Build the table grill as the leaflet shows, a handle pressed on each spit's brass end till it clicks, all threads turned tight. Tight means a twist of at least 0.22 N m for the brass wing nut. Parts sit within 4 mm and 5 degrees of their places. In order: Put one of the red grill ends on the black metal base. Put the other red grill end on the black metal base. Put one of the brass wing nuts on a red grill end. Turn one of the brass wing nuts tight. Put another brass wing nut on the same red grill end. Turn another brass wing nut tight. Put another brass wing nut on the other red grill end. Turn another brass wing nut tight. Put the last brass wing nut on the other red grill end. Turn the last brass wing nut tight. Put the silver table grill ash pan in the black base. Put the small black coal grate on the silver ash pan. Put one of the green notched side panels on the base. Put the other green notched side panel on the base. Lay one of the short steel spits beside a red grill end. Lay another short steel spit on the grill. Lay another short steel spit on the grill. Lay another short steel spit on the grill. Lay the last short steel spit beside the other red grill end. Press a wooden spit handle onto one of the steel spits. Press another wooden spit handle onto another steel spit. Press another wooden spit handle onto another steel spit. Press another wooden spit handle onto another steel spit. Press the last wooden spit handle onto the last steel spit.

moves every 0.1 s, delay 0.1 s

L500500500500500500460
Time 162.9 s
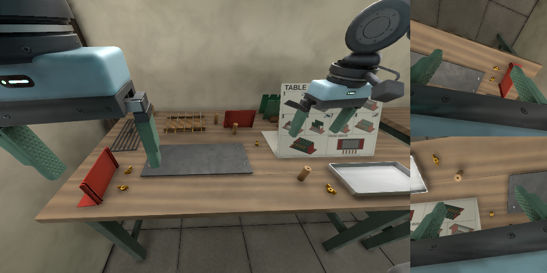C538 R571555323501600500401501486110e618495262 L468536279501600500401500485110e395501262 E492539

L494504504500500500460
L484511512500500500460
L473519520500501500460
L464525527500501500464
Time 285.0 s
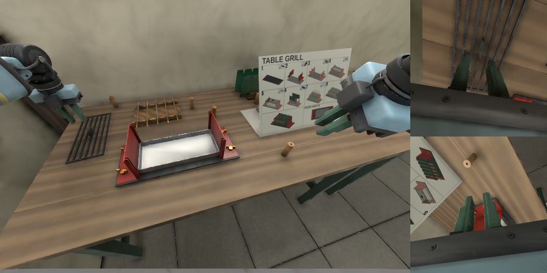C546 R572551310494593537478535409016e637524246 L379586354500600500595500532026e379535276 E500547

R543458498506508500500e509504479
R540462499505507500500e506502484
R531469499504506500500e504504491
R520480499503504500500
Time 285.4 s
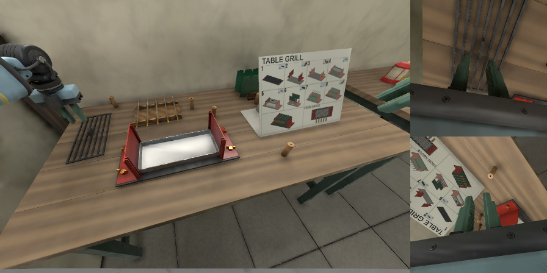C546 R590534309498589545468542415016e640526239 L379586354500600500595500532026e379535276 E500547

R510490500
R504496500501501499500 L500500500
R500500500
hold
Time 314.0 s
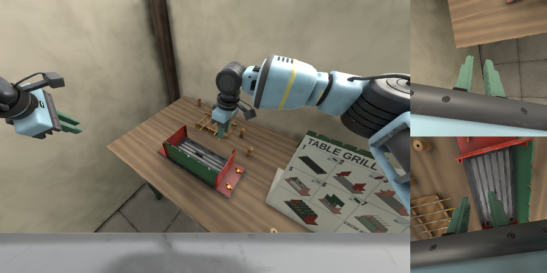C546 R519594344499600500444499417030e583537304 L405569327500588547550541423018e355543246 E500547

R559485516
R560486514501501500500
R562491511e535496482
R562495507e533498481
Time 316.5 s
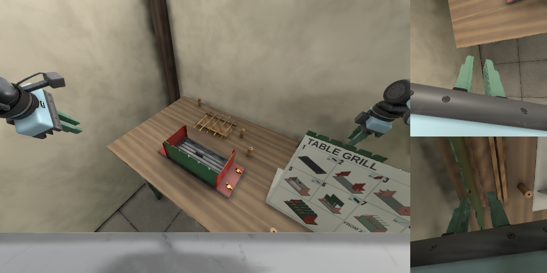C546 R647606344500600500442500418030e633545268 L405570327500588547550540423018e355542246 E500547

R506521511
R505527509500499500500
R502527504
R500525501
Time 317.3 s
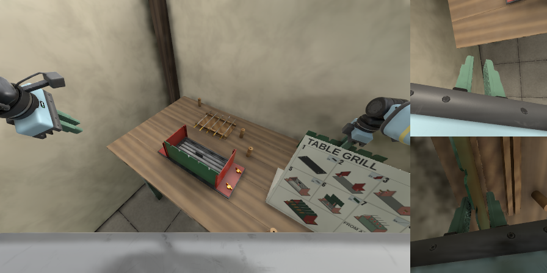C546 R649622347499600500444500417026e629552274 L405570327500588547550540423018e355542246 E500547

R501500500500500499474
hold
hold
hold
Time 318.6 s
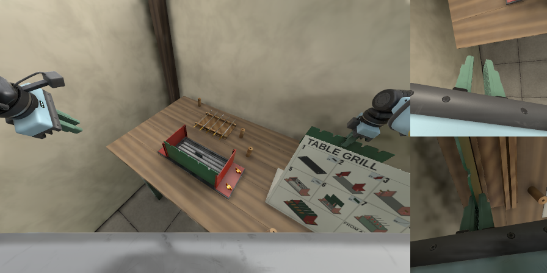C546 R648610347500600500443501418003e630545272 L405569327500588547550541423018e355542245 E500547

R457470523e488488517
R449475528e482490522
R448476528e478490525
R446476526500499501500e475490525
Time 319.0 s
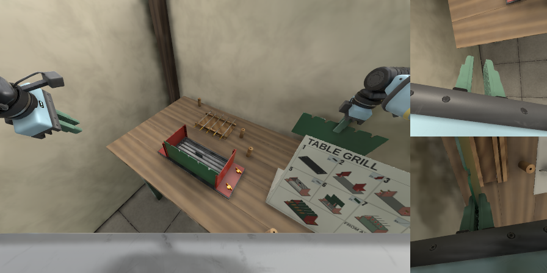C546 R630598357501600501443501418003e623541280 L405569327500588547550540423018e355542245 E500547

R444480522e475491524
R441485518e477493520
R439490515500500500500e477495518
R439493511e478495516
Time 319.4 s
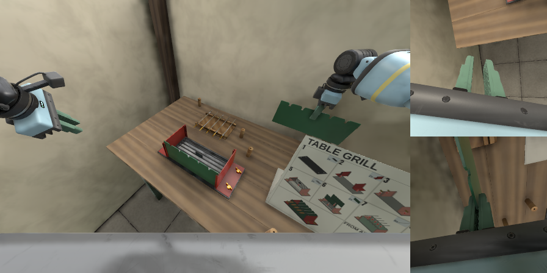C546 R605591366500600500443500418003e612538290 L405569327500588547550540423018e355542245 E500547

R438496507e478497516
R437497506e475498516
R438497506e471498518
R438497505e469497516
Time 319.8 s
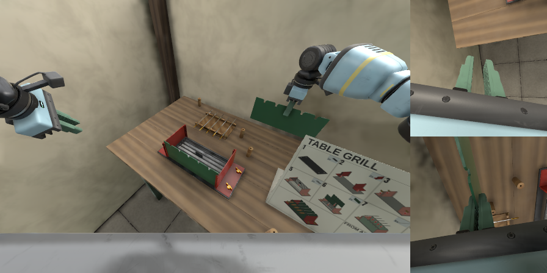C546 R578590370500600500443500418003e601537297 L405569327500588547550541423018e355542245 E500547

R438499502499500500500e467499516
R438497499e467498514
R438497496e467498512
R438496493e467497509
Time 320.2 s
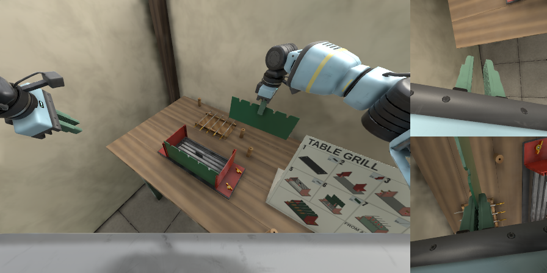C546 R551590370500600500443500418003e587536303 L405569327500588547550540423018e355542245 E500547

R439498490e467498508
R439499488e466499507
R439499487e463499506
R441496488e461498504
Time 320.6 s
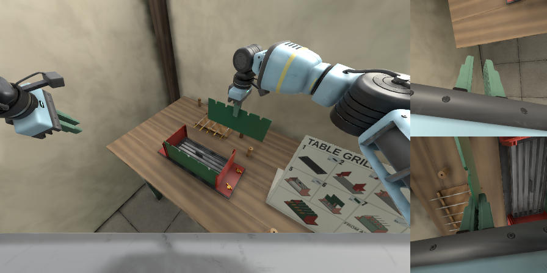C546 R524591366500600500443500418003e572536306 L405569327500588547550540423018e355542245 E500547

R446496489e461499502
R459498491e469500500
R472498493e477499500
R487498497e489499499
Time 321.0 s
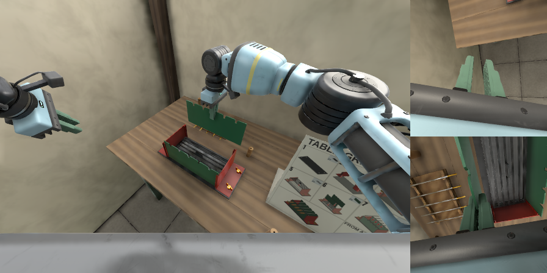C546 R504590362500600500443500418003e558536307 L405569327500588547550540423018e355542245 E500547

Re496500500
hold
hold
R500500497499500497500
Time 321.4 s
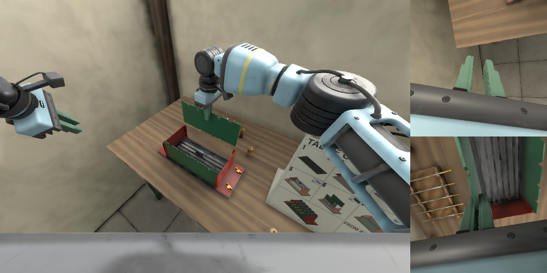C546 R501591362500600500443500418003e557537307 L405569327500588547550540423018e355542245 E500547

R500503496498500495500
R500506497498500496500
R500506499499500498500
R500505500
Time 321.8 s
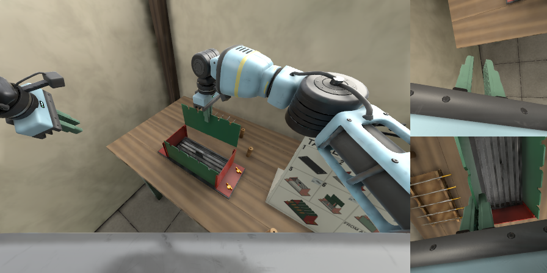C546 R502593360505600497443501418003e553538307 L405570327500588547550540423018e355542245 E500547

R500504500
R497502502
R495501503
R498504501502500502500
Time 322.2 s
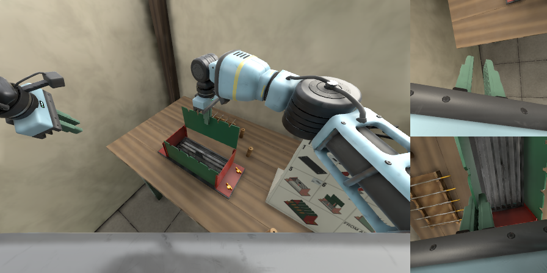C546 R501596361505600497443501418003e551540307 L405569327500588547550540423018e355542245 E500547

R502508498503500504500
R505506497502500504500
R504502497
hold
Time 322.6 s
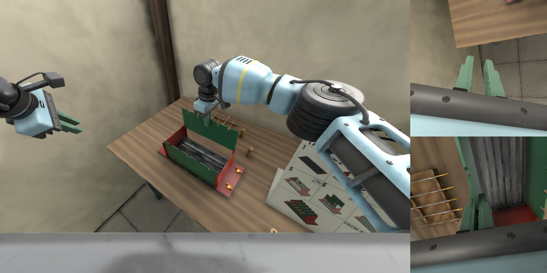C546 R501599361501600500443501418003e558541307 L405569327500588547550540423018e355542245 E500547

hold
hold
hold
R500497499501500500500
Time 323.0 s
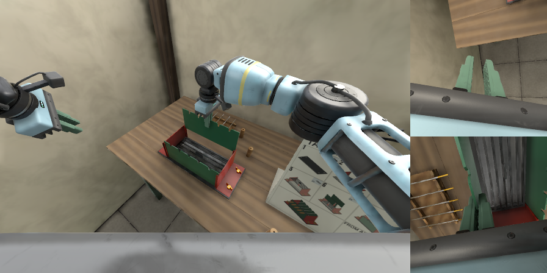C546 R502600360501600500443501418003e558541307 L405569327500588547550540423018e355542245 E500547

hold
R500503500e500499500
R501513501e499505500
R501523500e499512500
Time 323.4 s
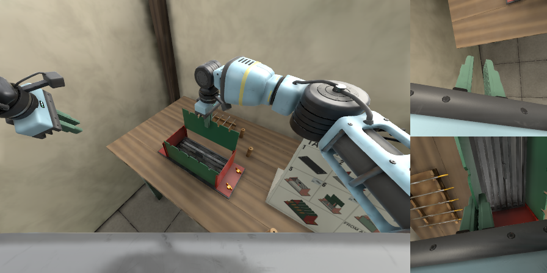C546 R502601361501600501443502418003e558542307 L405569327500588547550540423018e355542245 E500547

R501530500e499516500
R501532500e497516500
R501529500e497515500
R501521500e497511499
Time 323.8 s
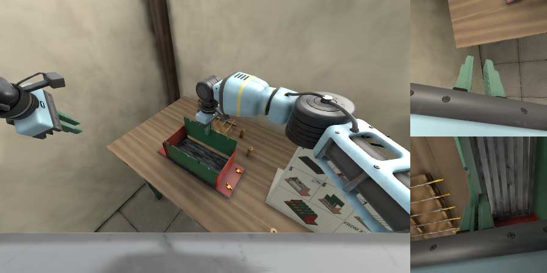C546 R502615360500600501444501417003e557550307 L405570327500588547550540423018e355542245 E500547

R501515500e497508500
R501509500e498505500
R501505500e498503500
R501503500500500499513e499500500
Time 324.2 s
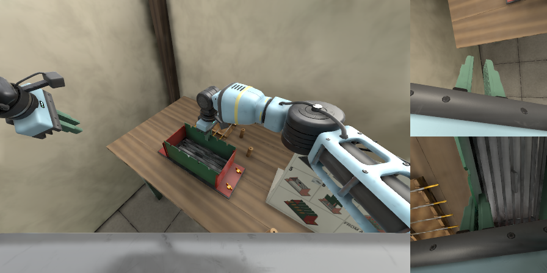C546 R502622360500600501443501418003e557553307 L405569327500588547550540423018e355542245 E500547

Re499499500
R501500500
hold
hold
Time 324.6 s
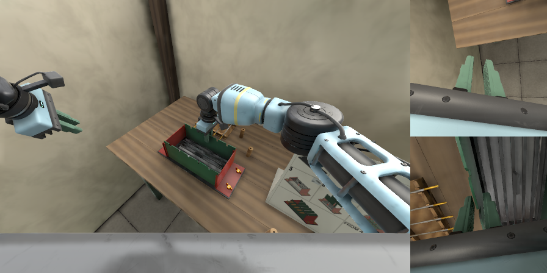C546 R502622361501600501443501418016e556552307 L405569327500588547550541423018e355542245 E500547

hold
hold
hold
hold
R500486500
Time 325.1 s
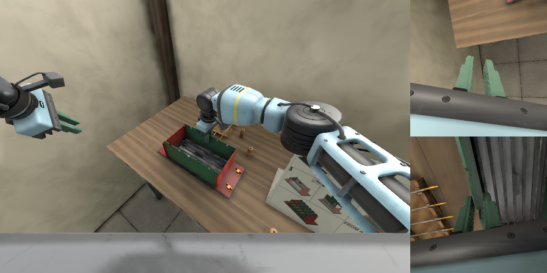C546 R502622361501600501444501417016e556552307 L405569327500588547550540423018e355542245 E500547

R500472500
R499459500
R499454498
R499448499e503471500
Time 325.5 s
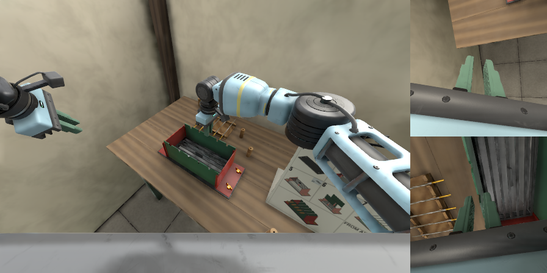C546 R502606360501600501443502418016e558545307 L405569327500588547550540423018e355542245 E500547

R500449500e501471498
R500459500e499478498
R500471500e499485497
R500487500
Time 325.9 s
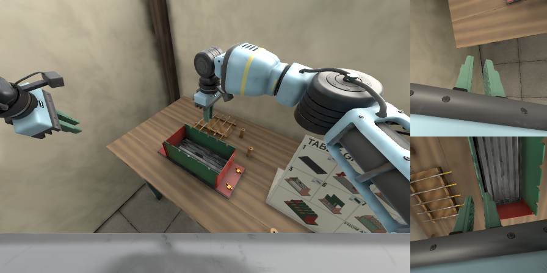C546 R502589360501600501443502418016e558535307 L405569327500588547550540423018e355542245 E500547

hold
hold
hold
B500500499
B501502493
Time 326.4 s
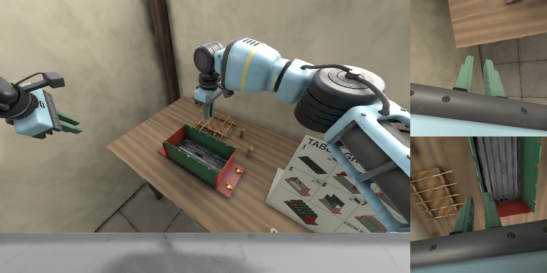C546 R502588360501600501443502418016e558534307 L405569327500588547550540423018e355542246 E500547

B504506481
B507510468
B510514455
B513517444
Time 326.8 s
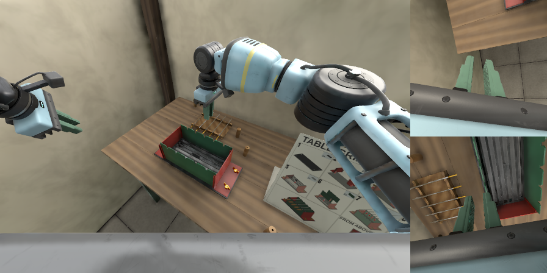C546 R502588361501600501443502418016e558534306 L405569327500588547550541423018e355542249 E500547

B515520435
B516521430
B516522426
B517522425
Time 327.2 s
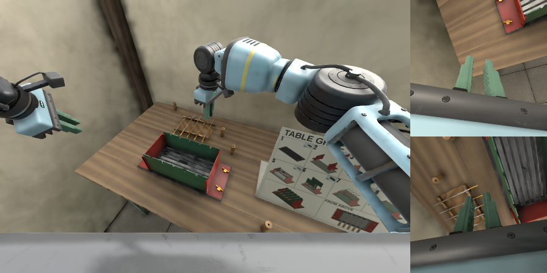C546 R502588360501600501443502418016e559534306 L405569327500588547550540423018e355542250 E500547

B517522427
B516520431
B514518438
B511516447
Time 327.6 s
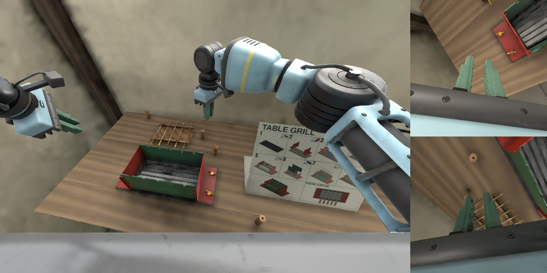C546 R502588360501600501443502418016e559534306 L405570327500588547550540423018e355542249 E500547

B509513457
B506509470
B504505484
hold
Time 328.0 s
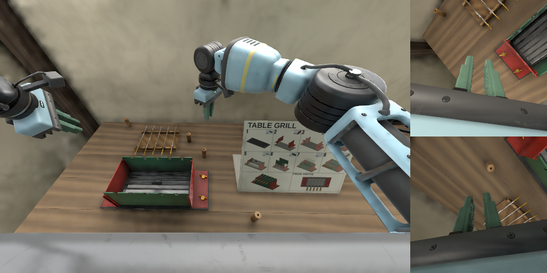C546 R502588360501600501443502418016e558534306 L405570327500588547550540423018e355542246 E500547

hold
hold
hold
hold
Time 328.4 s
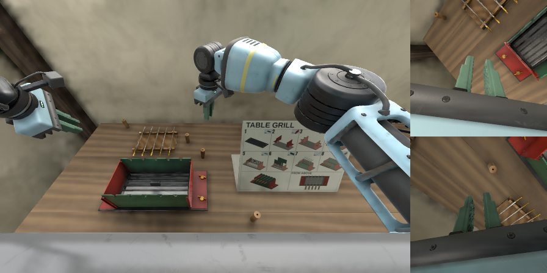C546 R502588361501600501443502418016e558534307 L405569327500588547550541423018e355542246 E500547

R500501500
R500508500499500500500e502516504 L500507501499500500500e500508503
R500519500e504537509 L500517501e500521506
R500529500498500500500e506551512 L500526501498500500500e499531507
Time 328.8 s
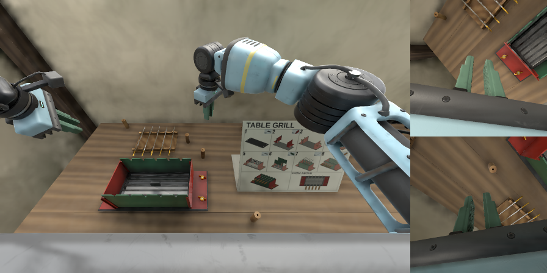C546 R502589359501600500443501418016e558541308 L405570326500589546550540423018e355545246 E500547

R500527501e505551511 L500526501e499533506
R501523500e504545509 L500522500e499530504
R500516499e502536507 L500517499e499525503
R500515499e501531506 L501515499e499522503
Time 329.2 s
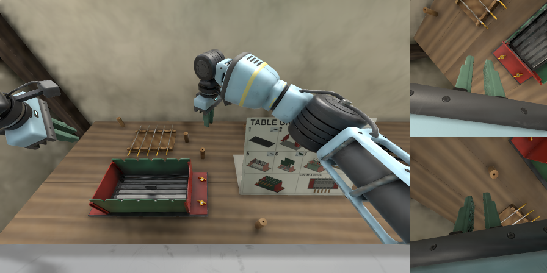C546 R502590352501600499443500418016e560550304 L405571319500589545550539423018e355548240 E500547

R500516500e500531505 L500516500501500500500e499522503
R500515501501500499500e499532505 L500516500e499524503
R499514500e497533505 L500515500501500500500e500527504
R500509500501500500500e496531504 L500510499e501527507
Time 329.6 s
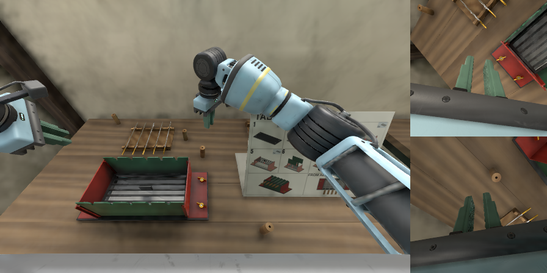C546 R502587347501600500443501418016e560554301 L405568314500589546550539423018e354548236 E500547

R500502500501500500500e495521501 L500503499501500500500e501518506
Re496507500
hold
hold
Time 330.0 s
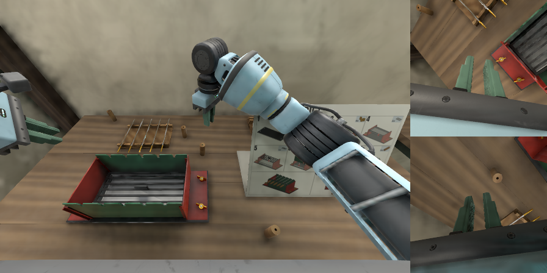C546 R502582345501600501443502418016e558554300 L405564312500588547550541424018e355547236 E500547

hold
R507489498502500500500e512493501 L508508509497495500504
R515476495503501501500e525481502 L517515519495488500500
R524463493505503502500e537468501 L528521530492482499500e528523564
